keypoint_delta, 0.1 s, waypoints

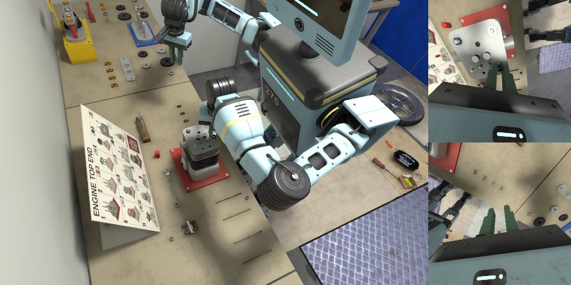R -97 638 863, 1 100 0, -93 1 37, 21. L 58 691 536, 0 100 1, 100 0 -6, 12. Base. Camera 920, 7 81 59, 100 -8 0

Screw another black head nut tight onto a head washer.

R500500500500500498500500498 L503503501486500502511500500 B500500500
